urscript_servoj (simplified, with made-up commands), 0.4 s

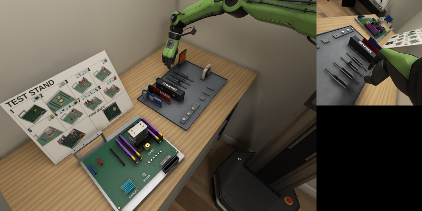R joints -62 83 37 63 65, 163 -712 101, -10 -6 -99, 93 34 -11, 11, tips 14 29 124, 15 66 126, 6 44 74, -10 40 66. Torso joints 772. Base. Camera 724 -155 730, -40 -48 -78, -76 65 0
servoj([-1.0780, 1.4482, 0.6382, 1.0916, 1.1312])
rq_move(225)
set_thumb([0.014, 0.029, 0.124])
set_index([0.015, 0.066, 0.126])
set_middle([0.006, 0.044, 0.074])
set_ring([-0.010, 0.040, 0.066])
set_torso([0.772])
set_base([0.000, 0.000, 0.0000])

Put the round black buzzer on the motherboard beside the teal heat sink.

servoj([-1.0440, 1.4364, 0.5950, 1.3133, 1.3596])
set_thumb([0.015, 0.029, 0.124])
set_middle([0.006, 0.043, 0.074])
set_ring([-0.010, 0.040, 0.065])
set_base([0.000, 0.000, -0.0002])
